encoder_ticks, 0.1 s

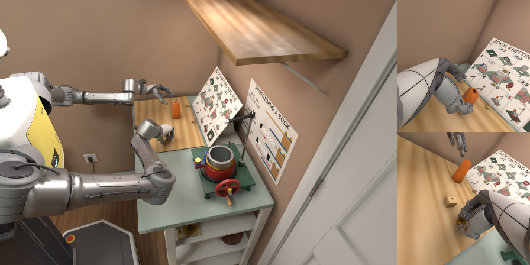R joints 61 4 -88 85 15 -60 75, 551 256 27, 11 8 -99, 79 60 14, 17, tips 16 34 134, 26 68 136, 6 67 134, -11 44 64. L joints -2 54 -11 107 14 -36 111, 637 486 135, 64 -50 -58, -62 -79 0, 68, tips 12 -9 133, 26 -93 135, 7 -93 135, -11 -43 71. Torso joints 738. Base. Camera 345 -651 898, 30 69 -66, 93 -37 4
2743,2093,1048,3010,2216,1361,2904,17,16,34,134,26,68,136,6,67,134,-11,44,64,2030,2667,1928,3271,2208,1637,3314,68,12,-9,133,26,-93,135,7,-93,135,-11,-43,71,738,0,0,2048

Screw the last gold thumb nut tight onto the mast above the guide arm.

2767,2111,1072,3057,2245,1327,2892,2,17,54,128,24,55,132,6,60,132,-11,45,61,2029,2667,1928,3271,2207,1637,3314,68,11,-9,133,26,-93,135,7,-93,135,-11,-44,71,738,0,0,2048
